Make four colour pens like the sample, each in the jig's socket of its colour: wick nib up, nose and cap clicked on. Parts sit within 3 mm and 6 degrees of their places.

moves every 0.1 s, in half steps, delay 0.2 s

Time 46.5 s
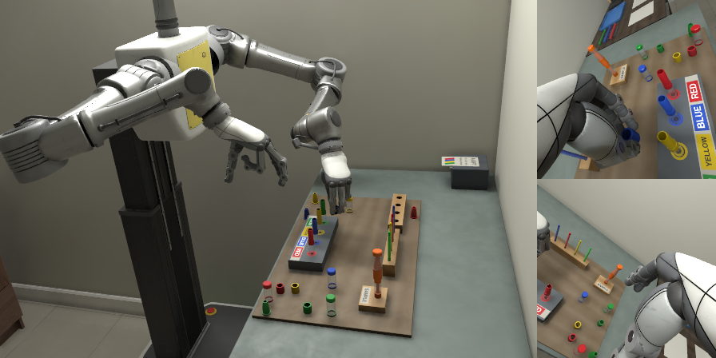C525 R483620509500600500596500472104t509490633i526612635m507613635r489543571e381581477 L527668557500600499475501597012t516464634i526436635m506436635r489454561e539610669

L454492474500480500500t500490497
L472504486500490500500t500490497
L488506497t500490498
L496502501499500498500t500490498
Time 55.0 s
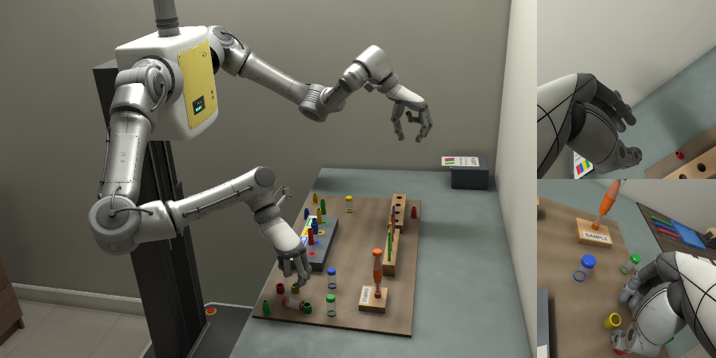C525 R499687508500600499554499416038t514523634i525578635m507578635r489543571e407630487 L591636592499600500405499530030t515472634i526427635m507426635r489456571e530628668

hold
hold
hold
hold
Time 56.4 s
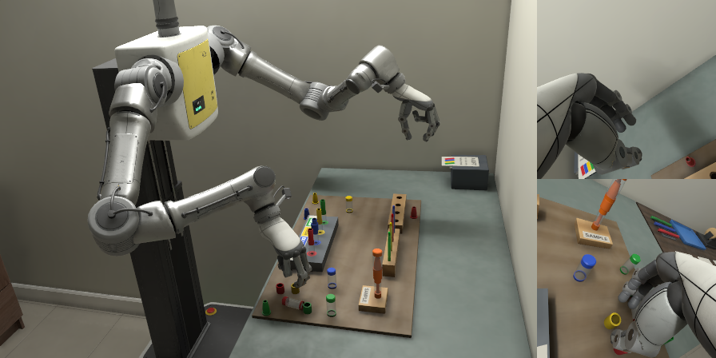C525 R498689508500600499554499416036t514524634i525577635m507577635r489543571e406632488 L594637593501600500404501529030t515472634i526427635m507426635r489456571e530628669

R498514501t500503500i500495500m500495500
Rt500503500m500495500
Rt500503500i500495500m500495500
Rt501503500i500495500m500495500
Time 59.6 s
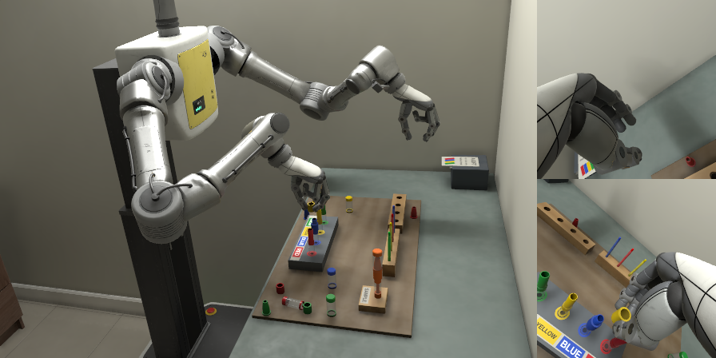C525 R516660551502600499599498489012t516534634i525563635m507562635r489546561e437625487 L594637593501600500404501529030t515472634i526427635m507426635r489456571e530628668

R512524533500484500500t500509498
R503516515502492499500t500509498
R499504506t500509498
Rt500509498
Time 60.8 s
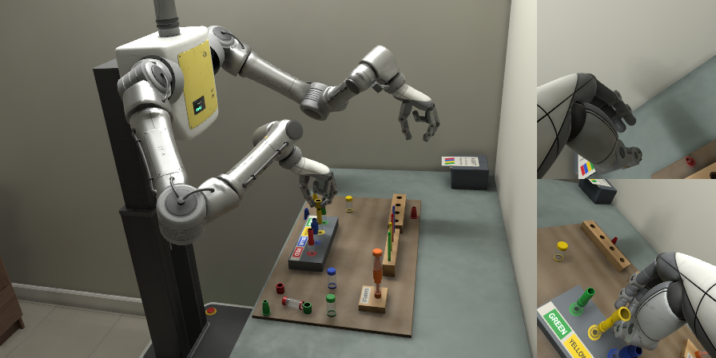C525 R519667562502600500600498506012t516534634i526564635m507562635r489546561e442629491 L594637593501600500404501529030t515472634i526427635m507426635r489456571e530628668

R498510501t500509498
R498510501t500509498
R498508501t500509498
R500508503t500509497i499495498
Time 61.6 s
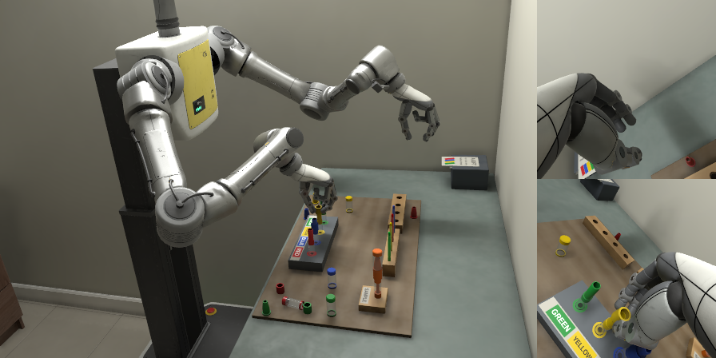C525 R519672563502600500600498506012t516534634i526563635m507562635r489546561e440631492 L594637593501600500404501529030t515472634i526427635m507426635r489456571e530628668

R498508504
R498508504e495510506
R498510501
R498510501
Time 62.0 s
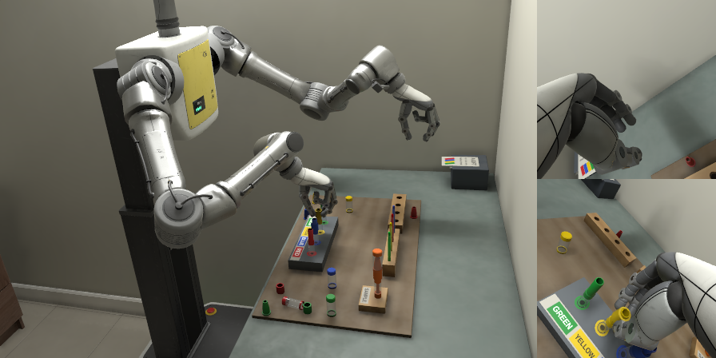C525 R519675563502600500600498506012t516534634i526563635m507562635r489546561e439633492 L594637593501600500404501529030t515472634i526427635m507426635r489456571e530628668

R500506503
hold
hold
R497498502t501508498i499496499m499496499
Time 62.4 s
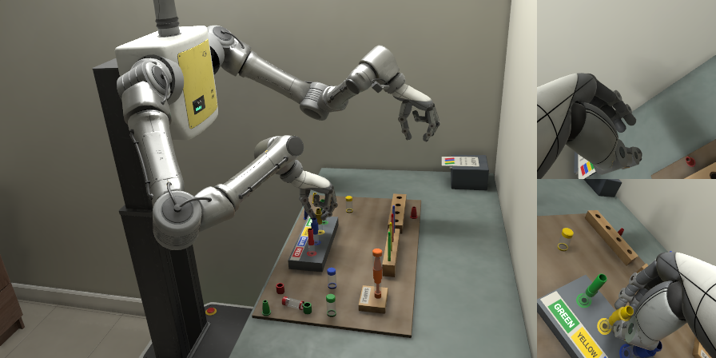C525 R519677562502600500600498506012t516534634i526563635m507562635r489546561e438633493 L594637593501600500404501529030t515472634i526427635m507426635r489456571e530628669

R497500502t500504499i499498499m500498499
Rt500499500i500500499m501500500
Ri500501500m500501500
Rm500501500
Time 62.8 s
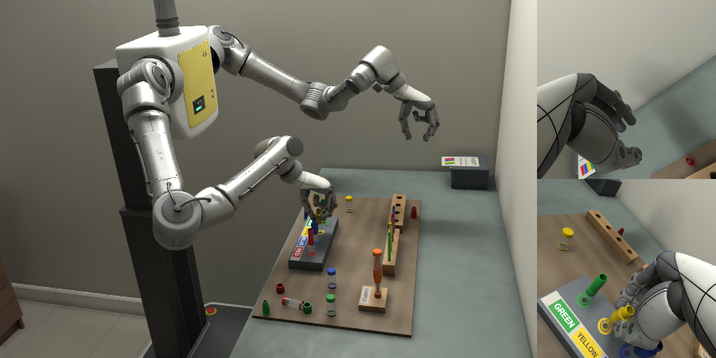C525 R519677562502600500600498506013t516533634i526564635m507562635r489546561e438633493 L594637593501600500404501529030t515472634i526427635m507426635r489456571e530628669

Rt500499500i500501501m500501500
R500496503i500501500m500502500
R500484503t499495500i500506500m500506500r500500501
R498466501t499492500i500509500m500512500r500498505
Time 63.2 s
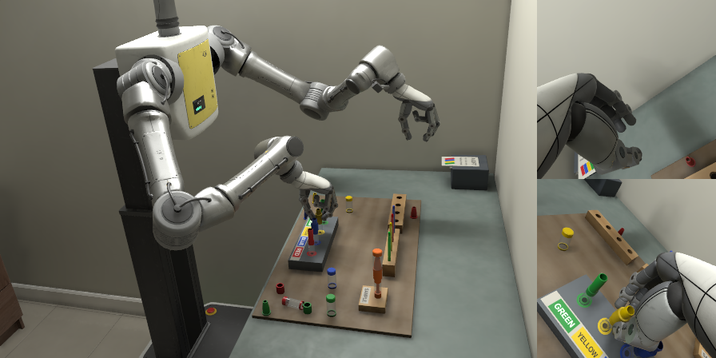C525 R519677562502600500600498506016t516532634i526565635m507564636r489546561e438633493 L594637593501600500404501529030t515472634i526427635m507426635r489456571e530628669

R496444498t499491500i500510500m500512500r500497507
R491430491500504500500t499495500i500507500r500498507
R478438467500508500500t500499500r500499505e488466474
R462458438498510501500r500500504e451462464
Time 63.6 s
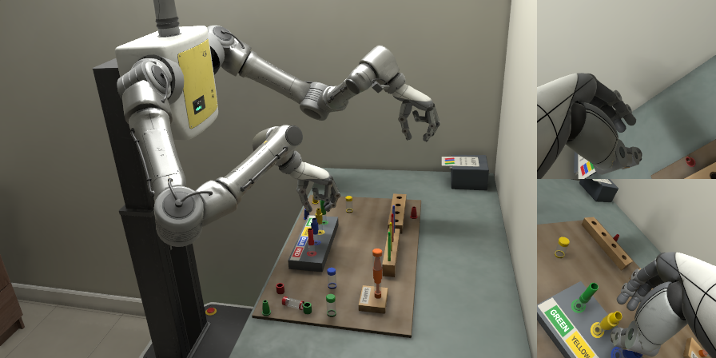C525 R519666561502600500600498505037t514523634i526576635m507577636r489543567e441628490 L594637593501600500404501529030t515472634i526427635m507426635r489456571e530628669

R452484421500514503500
R447502415501516502500i499500500
R446516413500516500500
R449526416498516501500
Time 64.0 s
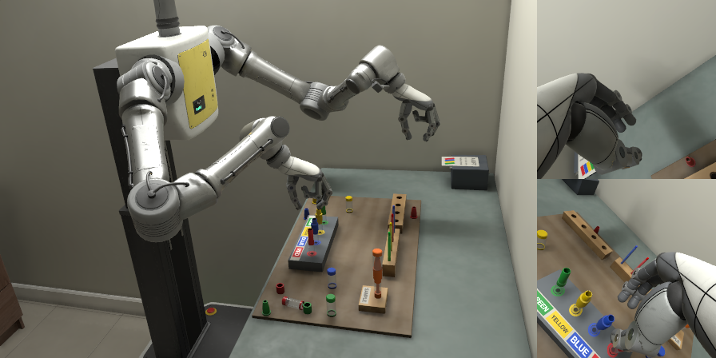C525 R510661545501600500600499495037t514524634i526577635m507578636r489543571e425618481 L594637593501600500404501529030t515472634i526427635m507426635r489456571e530628669

R453534418498516501500e412460485
R454540420500516500500e417462491
R455548424501516502500e428466496
R455554429498514501500e441474501
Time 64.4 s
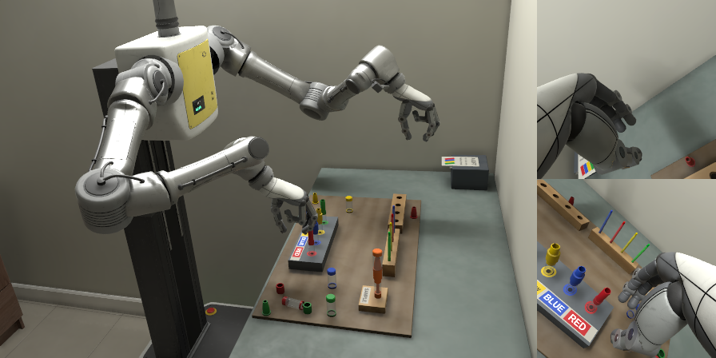C525 R499669526501600500599499483037t514524634i525577635m507578636r489543571e404608477 L594637593501600500404501529030t515472634i526427635m507426635r489456571e530628669

R460562435498514501500e452490505 L500498503500498500500
R467564448500514500500e463508510
R478552467498510501500 L500498503500500500500
R488534484
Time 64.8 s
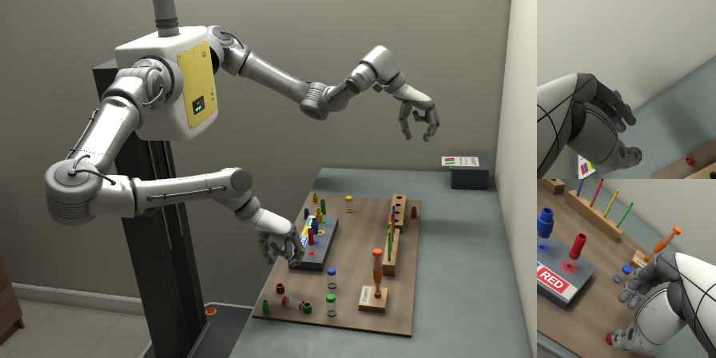C525 R491682511500600501596500472037t514524634i525577635m507578636r489543571e393605478 L594637593500600500404500528030t515472634i526427635m507426635r489456571e530628668

R495516496
hold
L497498502
hold
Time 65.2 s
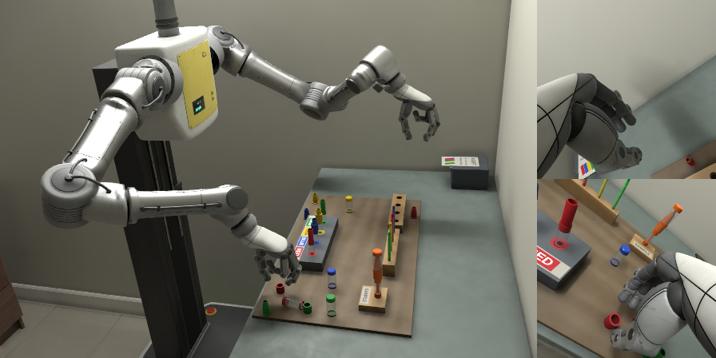C525 R489687509500600500596500471037t514524634i525577635m507578636r489543571e391607479 L594637593500600500404500528030t515472634i526427635m507426635r489456571e530628668

R500500503t500501500i500499500m500498500
R500514503t501504500i500496500m500494500
R500528503i500496500
R497530502t501504500i500496500m500494500
R497524502t501503500i500496500m500494500
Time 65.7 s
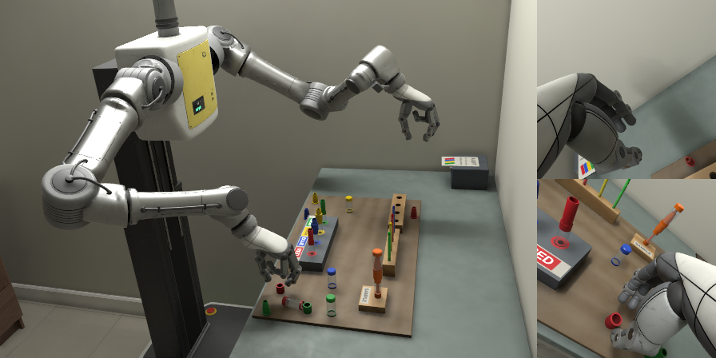C525 R489690509500600500596500471032t515526634i525575635m507574636r489543571e391609479 L594637593500600500404500528030t515472634i526427635m507426635r489456571e530628668

R497512502t501503500i500496500m500494500
R500502503t501503500i500496500m500494499
Rt501503500i500496500m500494499
Rt501503500i500496500m500495500
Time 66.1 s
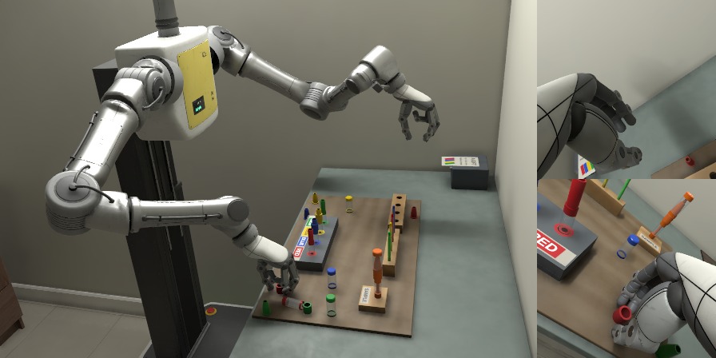C525 R489694509500600500596500471022t515530634i525570635m507566636r489543571e391612480 L594637593500600500404500528030t515472634i526427635m507426635r489456571e530628668

Rt501503500i500495500m500496500
Rt500499500i500495500m499500500
Ri500495500
Rt500503499i500499499m500498499
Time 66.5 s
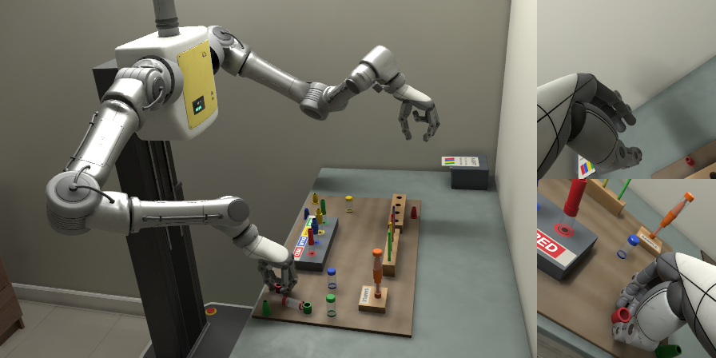C525 R489694509500600500596500471014t516533634i525565636m507561636r489543571e391612480 L594637593500600500404500528030t515472634i526427635m507426635r489456571e530628668

Rt501509498i500499499m500496499r500500498
Ri500500499r500500497
Rt500505499r500500497
Rt500505499i499497499r500500497
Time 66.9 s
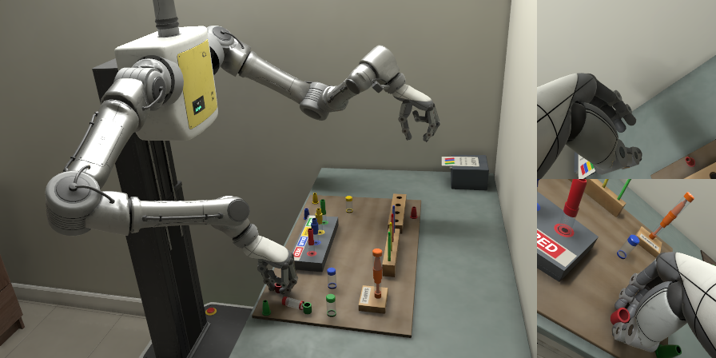C525 R489694509500600500596500471013t516534634i526564635m507560635r489543570e391612480 L594637593500600500404500528030t515472634i526427635m507426635r489456571e530628668

Rt500505499i499496499m500497499r500500497
Rt500506499r500500497
R498496501r500501497
R500484503t500507499i499496499m500497499r500501497
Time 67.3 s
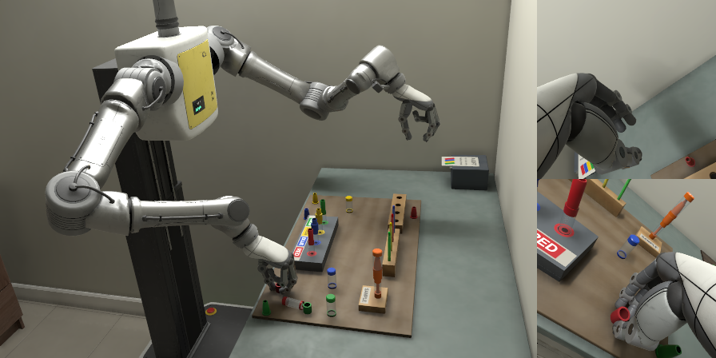C525 R489694509500600500596500471012t516534634i526564635m507560635r489544566e391612480 L594637593500600500404500528030t515472634i526427635m507426635r489456571e530628668

R501466504500498500500t500507498m500496498
R508442514500490500500t501508498r500501498
R518424524499484498500t501508498r500501498
R532418536499480498500t501508498i499495499r500501498
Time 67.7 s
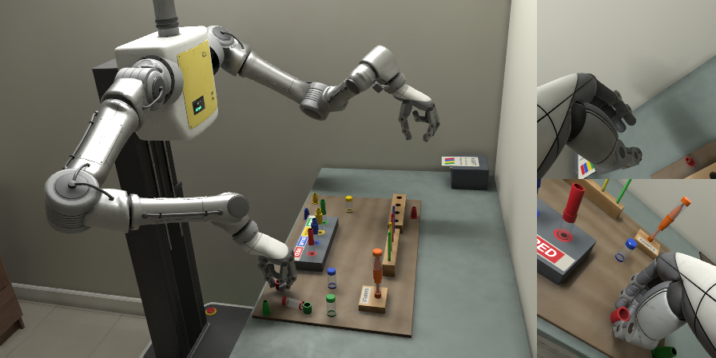C525 R490689509500600500596500472012t516534634i525564635m507560635r489545563e392607478 L594637593500600500404500528030t515472634i526427635m507426635r489456571e530628668

R542422551502478499500t501509497r500501499
R552434561502476499500t501509497r500501499
R556446566500476500500t501509498i499494498e569528499
R557460568500478500500t500509498m499496498
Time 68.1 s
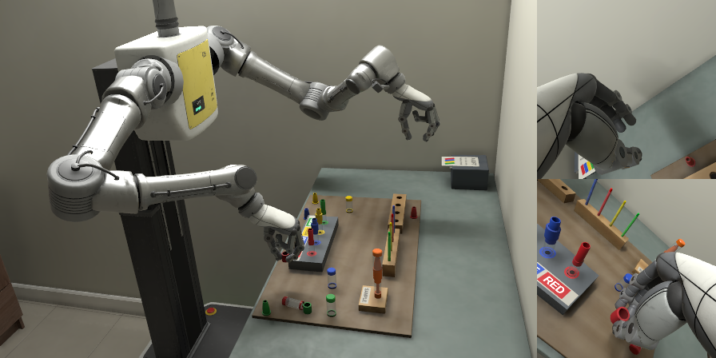C525 R498673518501600500599499488011t516534634i525564636m507559635r489546561e402602475 L594637593500600500404500528030t515472634i526427635m507426635r489456571e530628668

R556474566502480499500t500509498
R543486553502486499500
R526496533500492500500t500509497
R510500517t500509497
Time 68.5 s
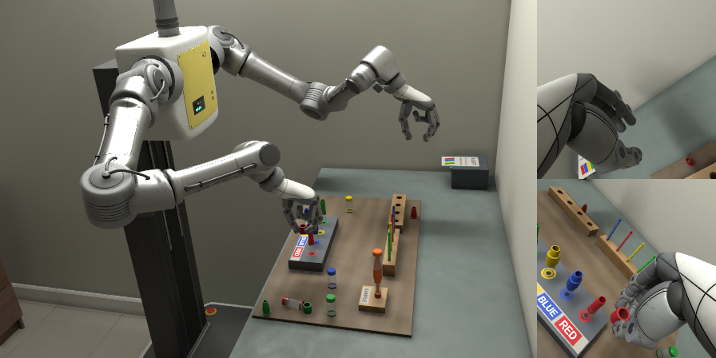C525 R510665532501600500600499504011t516534634i525564636m506559635r489546560e417610477 L594637593500600500404500528030t515472634i526427635m507426635r489456571e530628668

R500500507502498499500t500509498
Rt500509498
Rt500509498
Rt500509498
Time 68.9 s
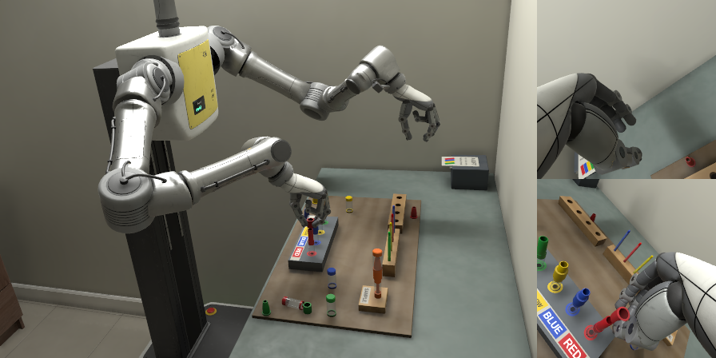C525 R512666535501600501600499506011t516534634i525564636m506559634r489546560e419611477 L594637593500600500404500528030t515472634i526427635m507426635r489456571e530628668

R499502506t500509498
R497504510t500509497
R494504509t500509497
R495506506t500509497
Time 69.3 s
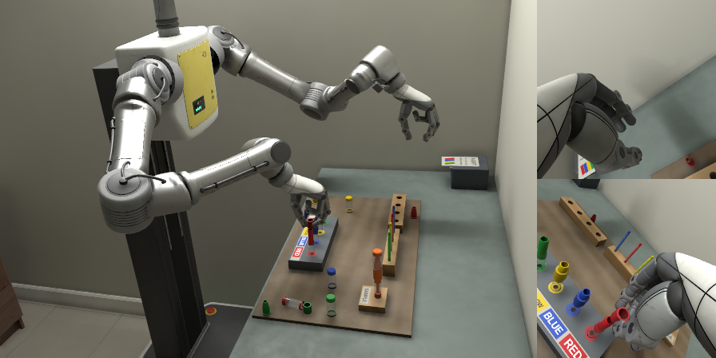C525 R512666536501600501600499506011t516534634i525564636m506559634r489546560e419612478 L594637593500600500404500528030t515472634i526427635m507426635r489456571e530628668

R496508505t500509498
R498510504t500509498
R500510503t499509498
R498510501t499509498m500497499
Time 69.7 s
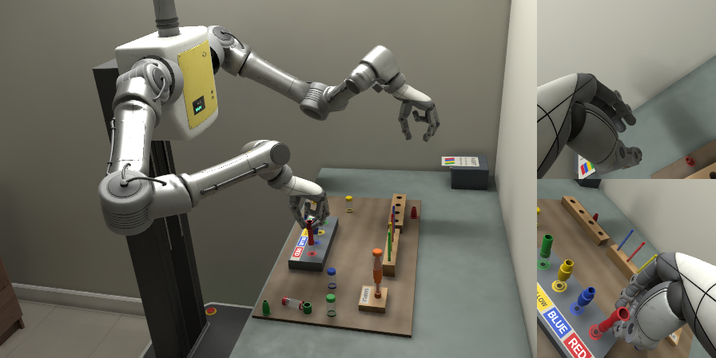C525 R512668536501600501600499506011t516534634i525564636m506559634r489546560e419613478 L594637593500600500404500528030t515472634i526427635m507426635r489456571e530628668

R497510502t499509497
R498510504t499509497
R500508503t499509497
R500508503t499509498
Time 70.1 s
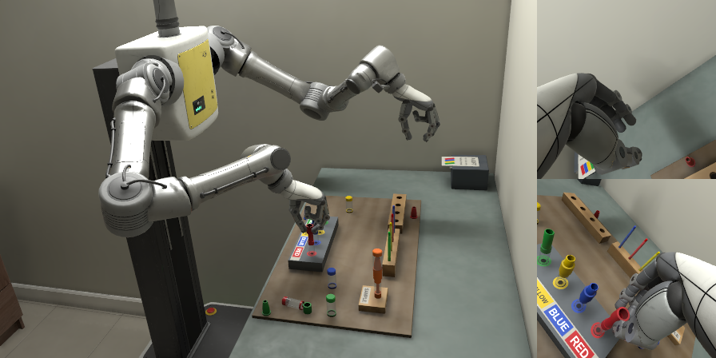C525 R512671536501600501600499506011t516534634i525564636m506559635r489546560e419614479 L594637593500600500404500528030t515472634i526427635m507426635r489456571e530628668

R500508503t499509498
R498508501t499509498
R497510502t499509498
R498510504t499509498
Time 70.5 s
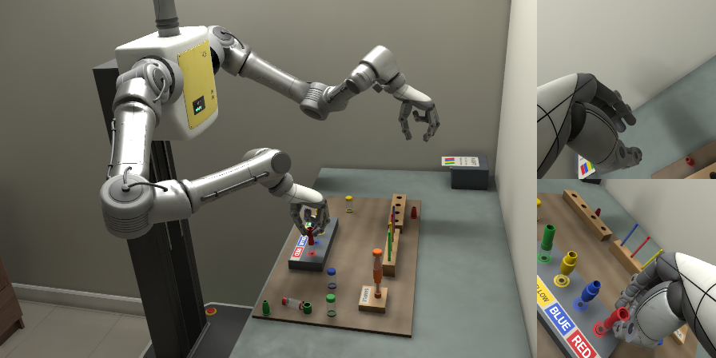C525 R512673536501600501600499506011t516534634i525564636m506559635r489546560e419616479 L594637593500600500404500528030t515472634i526427635m507426635r489456571e530628668

R500508503t499509497
R498508501t499509497
R497508502t499509497
Rt499509498
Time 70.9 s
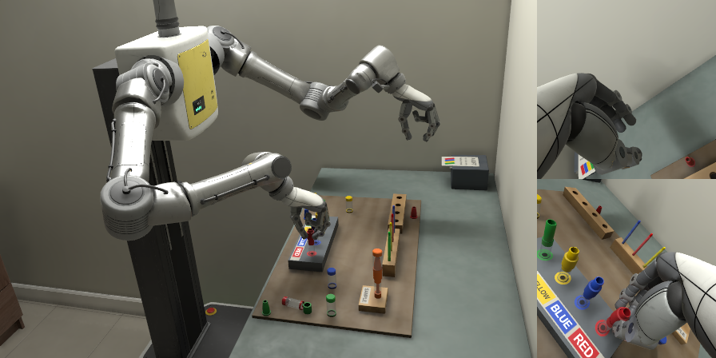C525 R512676536501600501600499506011t516534634i525564636m506559635r489546560e418617480 L594637593500600500404500528030t515472634i526427635m507426635r489456571e530628668

Rt499509498
R500498503t498509498
Rt498509498
Rt498509497
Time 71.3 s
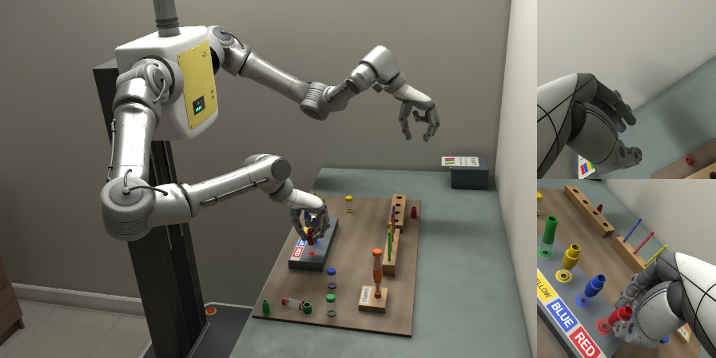C525 R512677536501600501600499506011t516534634i525564636m506559635r489546560e418617480 L594637593500600500404500528030t515472634i526427635m507426635r489456571e530628668

Rt499505499i500497499m500498499
R498500504t500501500i500499500m500499500
Rt500499500i500501500m500501500
R498500501
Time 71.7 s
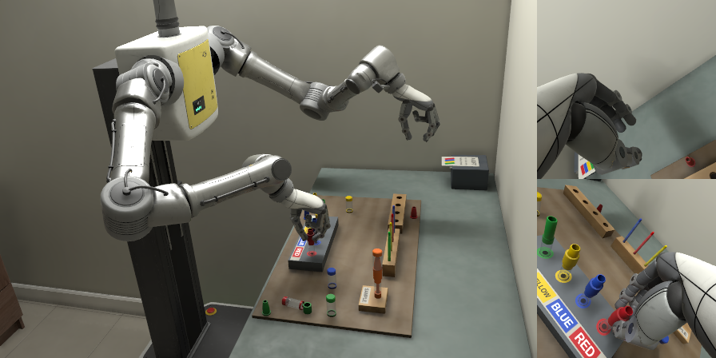C525 R512677536501600501600499506012t516533634i525564636m506559635r489546560e418617480 L594637593500600500404500528030t515472634i526427635m507426635r489456571e530628668

Rt500499500i500501500m500502500
Ri500502500
R498494504t499496500i500505500m500505500
R498486504t499493500i500508500m500511500r500498505
